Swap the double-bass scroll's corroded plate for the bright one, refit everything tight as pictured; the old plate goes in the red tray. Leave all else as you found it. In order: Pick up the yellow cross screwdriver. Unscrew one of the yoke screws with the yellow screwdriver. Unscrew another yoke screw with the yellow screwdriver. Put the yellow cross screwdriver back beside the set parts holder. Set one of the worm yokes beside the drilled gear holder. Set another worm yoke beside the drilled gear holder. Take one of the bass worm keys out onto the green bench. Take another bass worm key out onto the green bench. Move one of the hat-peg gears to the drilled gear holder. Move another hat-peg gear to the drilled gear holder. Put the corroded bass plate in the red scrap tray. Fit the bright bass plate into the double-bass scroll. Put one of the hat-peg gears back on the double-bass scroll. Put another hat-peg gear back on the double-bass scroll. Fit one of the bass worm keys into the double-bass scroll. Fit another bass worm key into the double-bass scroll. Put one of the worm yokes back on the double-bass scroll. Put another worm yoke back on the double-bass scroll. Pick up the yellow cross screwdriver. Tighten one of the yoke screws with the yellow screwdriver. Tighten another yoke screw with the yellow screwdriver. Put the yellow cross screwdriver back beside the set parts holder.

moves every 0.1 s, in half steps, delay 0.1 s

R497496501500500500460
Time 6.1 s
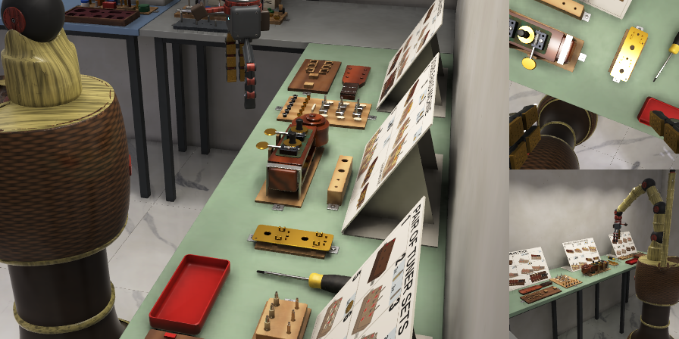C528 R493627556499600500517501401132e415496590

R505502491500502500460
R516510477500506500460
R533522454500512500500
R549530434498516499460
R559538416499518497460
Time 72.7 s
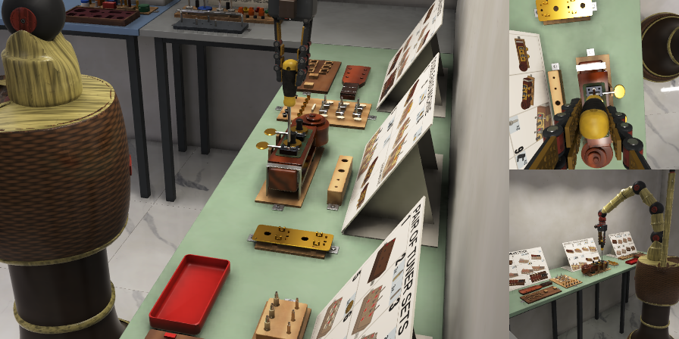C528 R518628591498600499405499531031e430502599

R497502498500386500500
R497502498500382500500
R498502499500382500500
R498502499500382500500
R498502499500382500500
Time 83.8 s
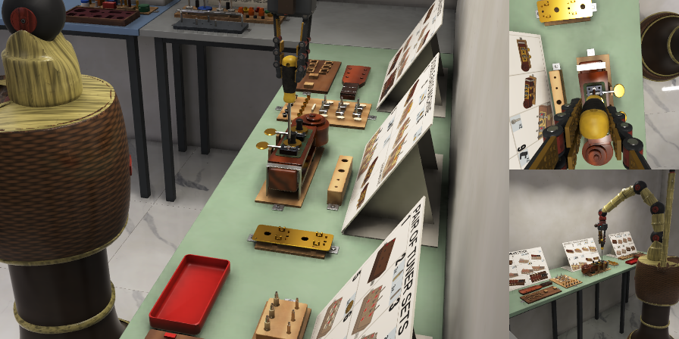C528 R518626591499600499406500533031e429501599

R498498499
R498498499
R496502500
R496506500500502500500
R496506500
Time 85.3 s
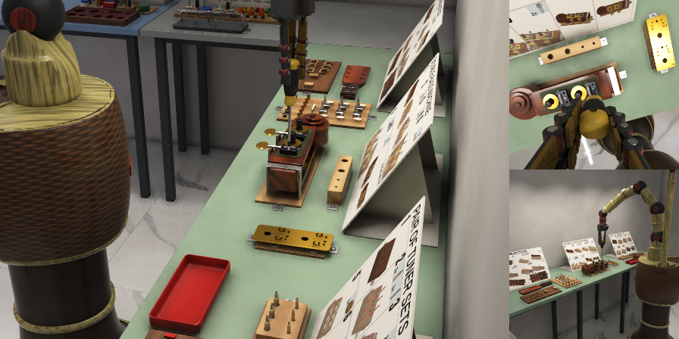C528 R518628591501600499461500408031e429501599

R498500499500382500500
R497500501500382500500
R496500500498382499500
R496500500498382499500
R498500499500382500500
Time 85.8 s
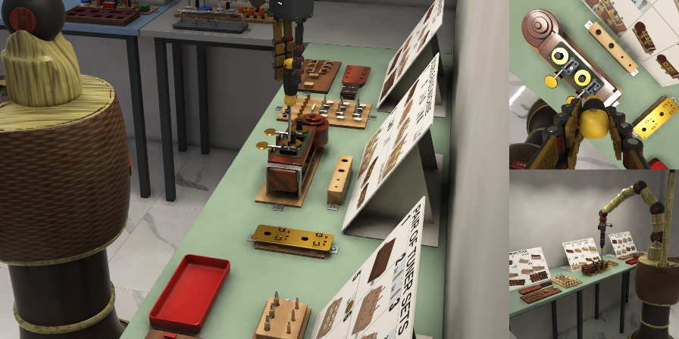C528 R518628591501600501562500421031e429501599

R498500499500382500500
R498500499500380500500
R497500498498380499500
R496500500498382499500
R498500499498382499500
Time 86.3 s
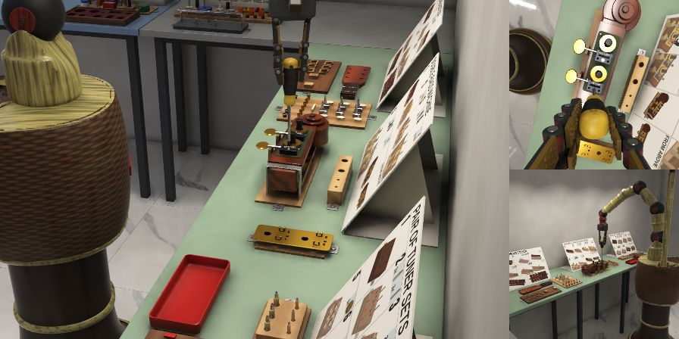C528 R518628591499600502599500517031e430502599

R498500499500382500500
R498500499500382500500
R497500498501390498500
R496500500501430498500
R497500501501472498500
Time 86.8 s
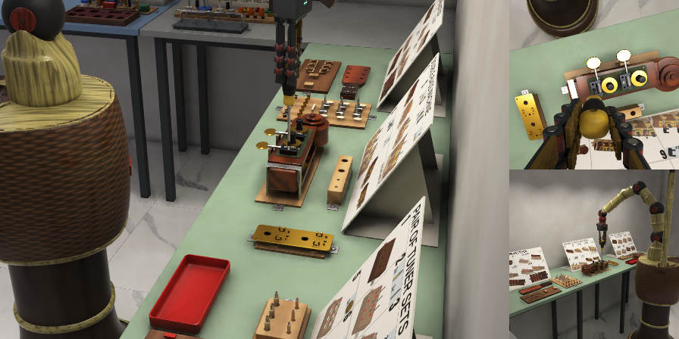C528 R518628591498600501538500592031e430502599

hold
hold
R498492499
R497484498500508500500
R497484498500548500500
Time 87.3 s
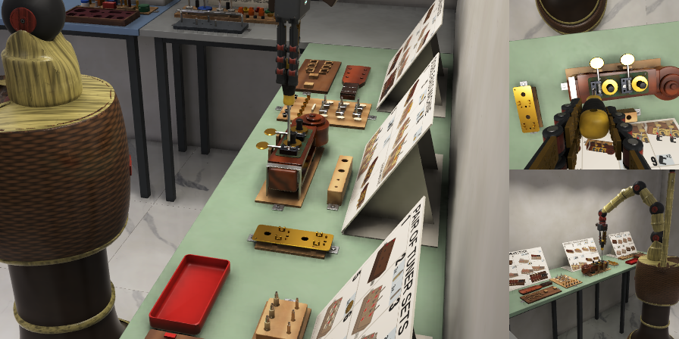C528 R518628591498600501534500594031e430502599

R496490500500590500500
R497496501500612500500
R498496499500616500500
R498496499500618500500
R498496499500618500500
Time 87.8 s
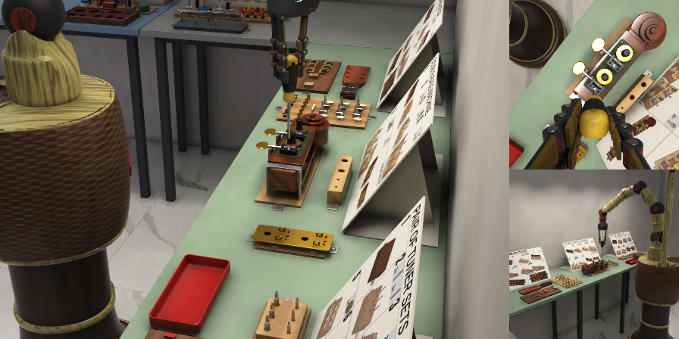C528 R517626591499600502593500536031e429501599

R497496501500616500500
R497496501500616500500
R498496499500616500500
R498498499500618500500
R498498499500618500500
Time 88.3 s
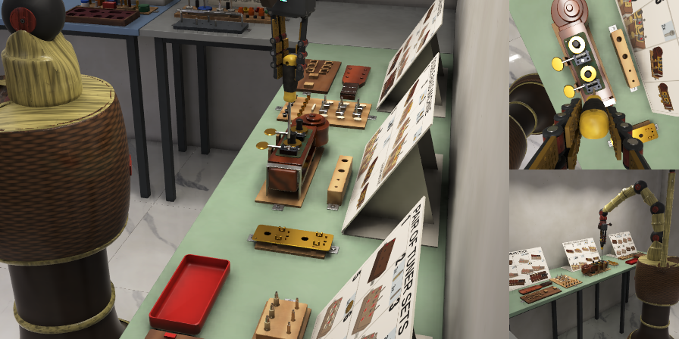C528 R518626591501600501576500436031e428501599

R497496501500616500500
R497496501500616500500
R497496501500618500500
R497498501500618500500
R498496499500616500500
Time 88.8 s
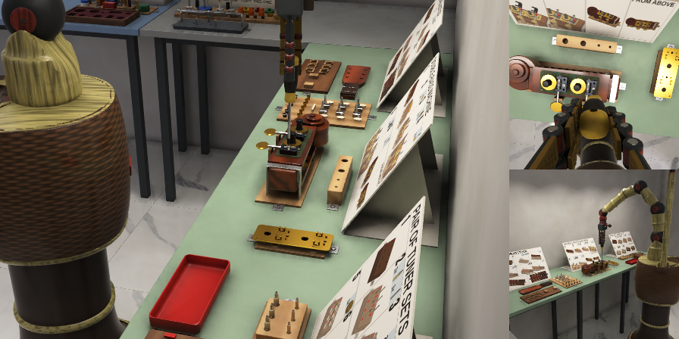C528 R518626591501600499480500402031e428501599

R498496499500616500500
R498496499501618498500
R497496501501618498500
R496496500500618500500
R497496501500616500500
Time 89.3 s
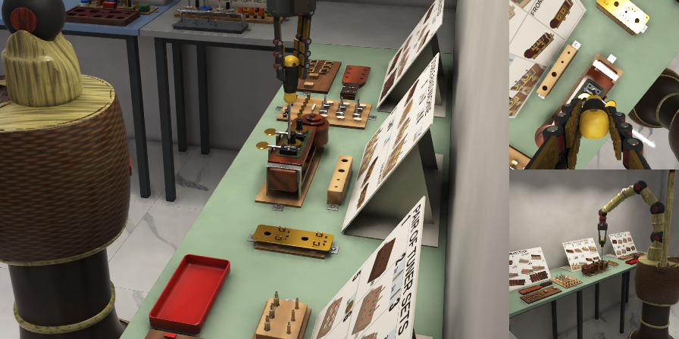C528 R518626591500600499404499471031e428501599

R498498499500608500500
R498496499501570498500
Re513498498
R497496501500504500500
hold
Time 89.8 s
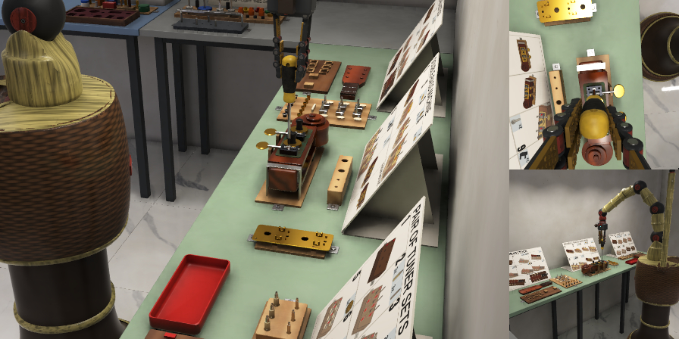C528 R517626591499600499405499533031e429501599

hold
R498502499
R498506499
R497508501
R497506501500494500500
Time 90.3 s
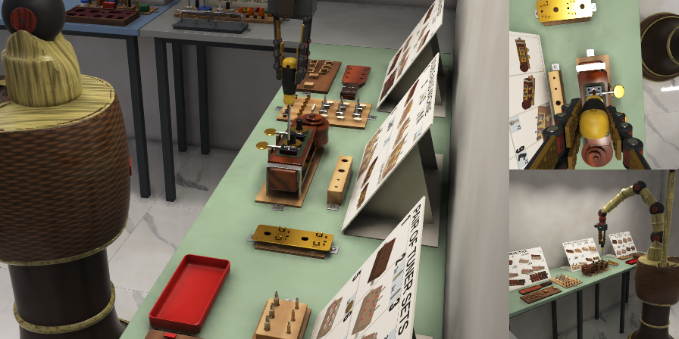C528 R518628591498600499406499533031e430501599

R497502501500454500500
R496502500500410500500
R496502500500386500500
R497502498500382500500
R498502499500382500500
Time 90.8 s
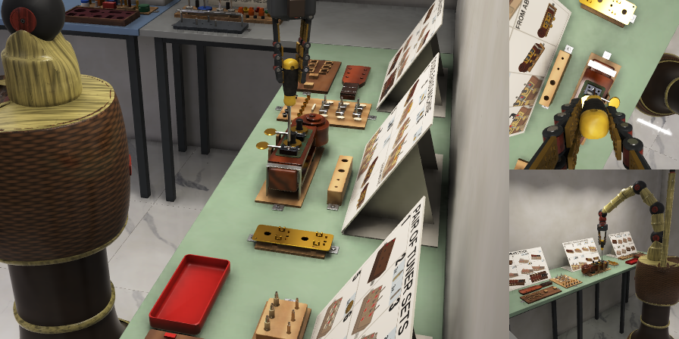C528 R518628591500600498405499469031e430501599

R498502499500382500500
R497502501500382500500
R497502501500382500500
R496502500500380500500
R497502498500380500500
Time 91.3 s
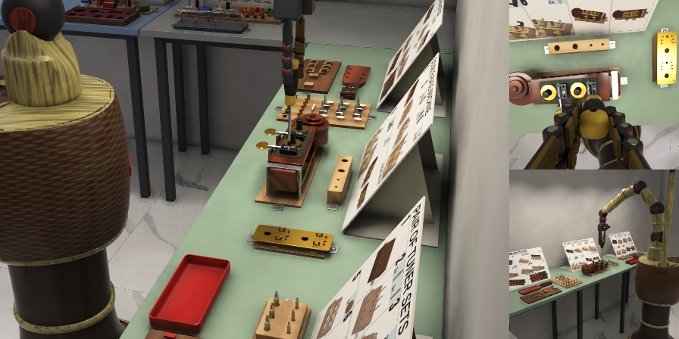C528 R518628591501600500481500402031e429501599

R497502498500382500500
R497502501500382500500
R496502500500382500500
R496502500500382500500
R496502500500382500500
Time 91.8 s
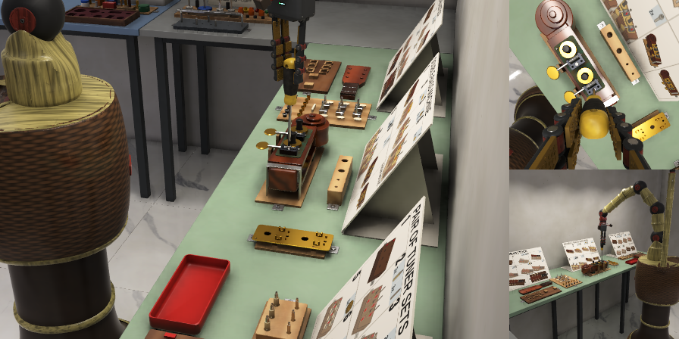C528 R518628591501600501577500436031e429501599

R497502498498382499500
R497502498498382499500
R497502498500382500500
R498502499500382500500
R498502499500382500500
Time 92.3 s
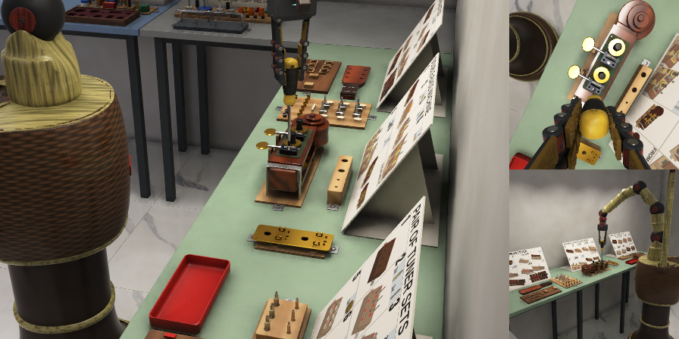C528 R518628591499600502593500537031e430502599

R496502500498380499500
R496502500499388497500
R496502500501430498500
R498502499500472500500
R498502499
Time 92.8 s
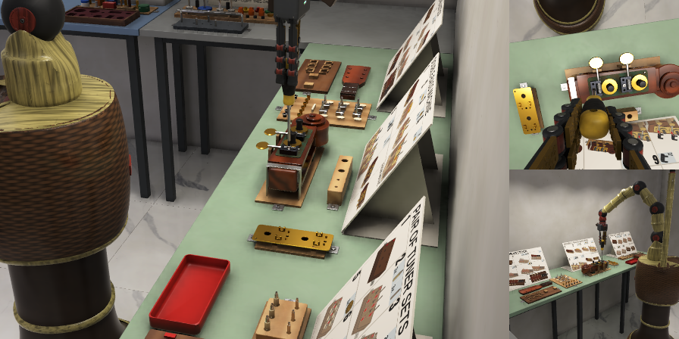C528 R518628591498600501534500594031e430502599

hold
R496498500
R496480500
R497460498501502498506
R498442487499512497500
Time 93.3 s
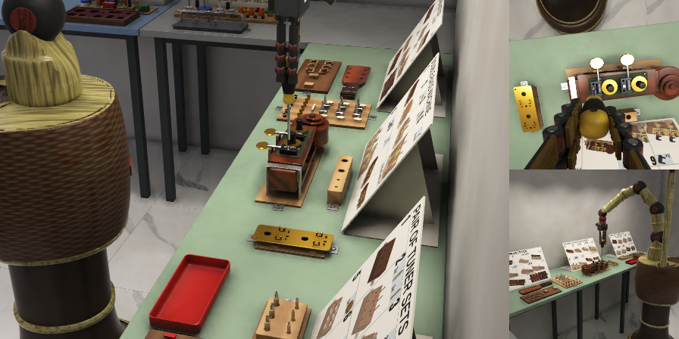C528 R518626591498600501533500594031e430501599

R496442475499524497500
R499460453498544496500
R501484436495564493500
R504496424493576492500
R500500419491580492500
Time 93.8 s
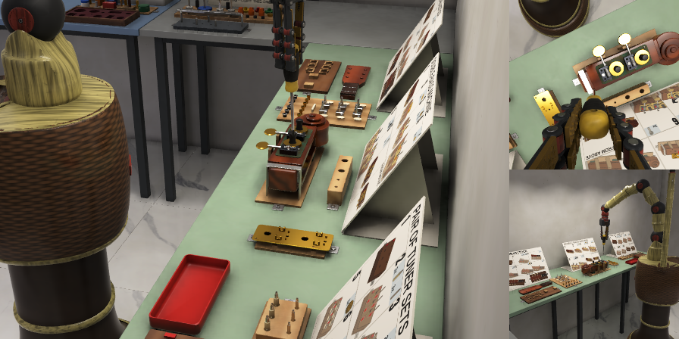C528 R518617581503600498566499575031e424498597

R499502417488582493500
R498502418487582495500
R500502419488582498500
R501502418487582499500
R501502418487582499500
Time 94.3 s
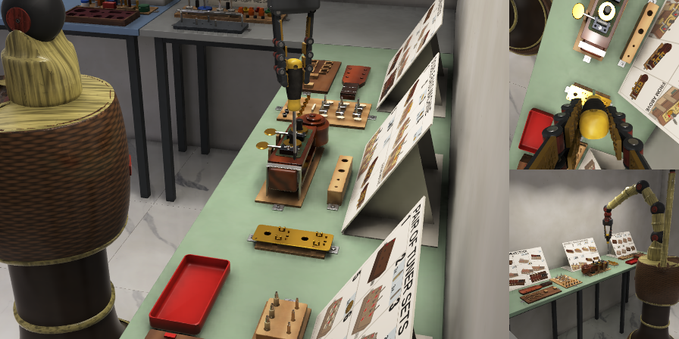C528 R518618559501599487599501510031e426500592

R500502419486582501500
R498502418486582504500
R498502418488582505500
R500502419489582507500
R496502422491582508500
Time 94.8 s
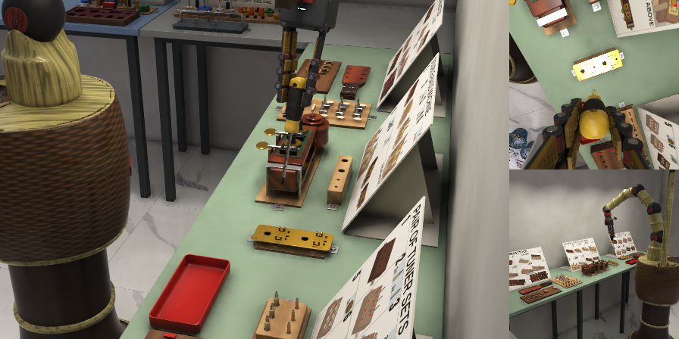C528 R518619537484597481579501439031e437506584

R496504422491582508500
R496502422492582509500
R498504423493582512500
R498508423496580511500
R499524428499576511500
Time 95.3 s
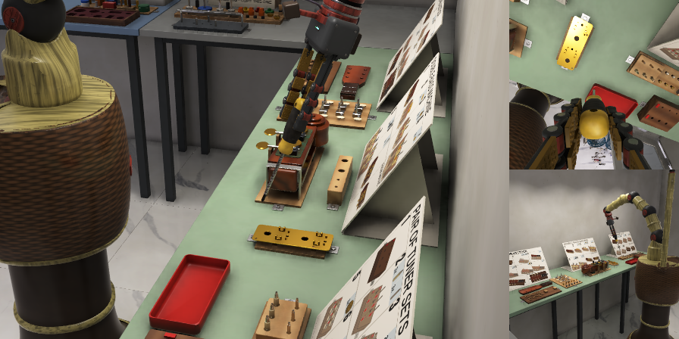C528 R518621516464593496516502401031e452521568

R498538435499570511500
R497562452500552509500
R498580471500534504500
R496592491500516500500
R497594501
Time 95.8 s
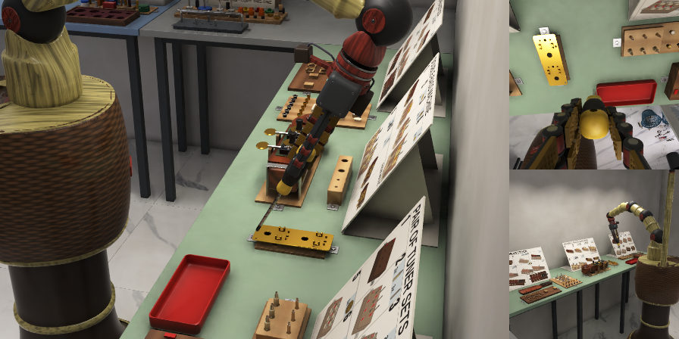C528 R518637502459590515467501406031e461542550

R496588502
R499576502
R508556498498500496500
R517540494497500494500
R531536490496500486500
